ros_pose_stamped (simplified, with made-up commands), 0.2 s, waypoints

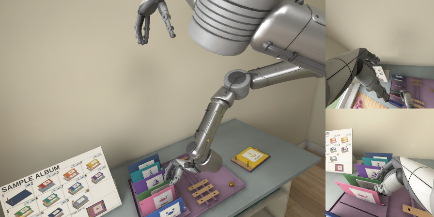R 709 174 106, 44 47 -76, 79 -61 8, 13, tips 16 36 134, 25 65 136, 6 66 136, -11 67 132. L 691 76 706, 0 0 -100, -100 0 0, 104, tips 9 10 133, 25 -112 135, 6 -113 135, -11 -113 131. Base. Camera 379 609 690, 51 -77 -38, -86 -48 -18
right_pose: {position: {x: 0.7088, y: 0.1744, z: 0.1065}, orientation: {x: -0.837, y: -0.424, z: -0.325, w: 0.117}}
right_gripper: {position: 0.0134}
right_thumb: {thumb_x: 0.0161, thumb_y: 0.0359, thumb_z: 0.1344}
right_index: {index_x: 0.0252, index_y: 0.0653, index_z: 0.1357}
right_middle: {middle_x: 0.0065, middle_y: 0.0657, middle_z: 0.1356}
right_ring: {ring_x: -0.0114, ring_y: 0.0667, ring_z: 0.1315}
left_pose: {position: {x: 0.6910, y: 0.0764, z: 0.7058}, orientation: {x: 0.707, y: -0.707, z: -0.001, w: 0.001}}
left_gripper: {position: 0.1037}
left_thumb: {thumb_x: 0.0088, thumb_y: 0.0099, thumb_z: 0.1331}
left_index: {index_x: 0.0249, index_y: -0.1124, index_z: 0.1349}
left_middle: {middle_x: 0.0065, middle_y: -0.1126, middle_z: 0.1353}
left_ring: {ring_x: -0.0113, ring_y: -0.1132, ring_z: 0.1313}
base: {forward: 0.0000, left: 0.0000, turn_left: 0.000}

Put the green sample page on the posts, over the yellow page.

right_pose: {position: {x: 0.7088, y: 0.1745, z: 0.1064}, orientation: {x: -0.837, y: -0.424, z: -0.325, w: 0.117}}
right_gripper: {position: 0.0035}
right_thumb: {thumb_x: 0.0171, thumb_y: 0.0409, thumb_z: 0.1344}
right_index: {index_x: 0.0252, index_y: 0.0593, index_z: 0.1357}
right_middle: {middle_x: 0.0065, middle_y: 0.0597, middle_z: 0.1356}
right_ring: {ring_x: -0.0114, ring_y: 0.0617, ring_z: 0.1315}
left_pose: {position: {x: 0.6909, y: 0.0763, z: 0.7058}, orientation: {x: 0.707, y: -0.707, z: -0.001, w: 0.000}}
base: {forward: 0.0000, left: 0.0001, turn_left: 0.000}
